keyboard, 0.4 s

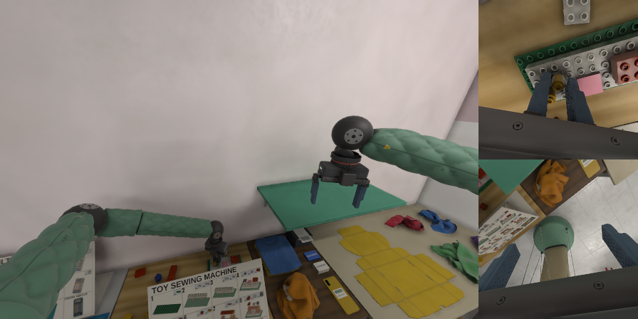R 289 292 409, 0 100 0, 99 0 -17, 110. L -123 822 622, 0 100 0, 95 0 -32, 21. Base. Camera 873, 0 36 93, 100 0 0

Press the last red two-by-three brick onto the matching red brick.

L> a7 r24 q1
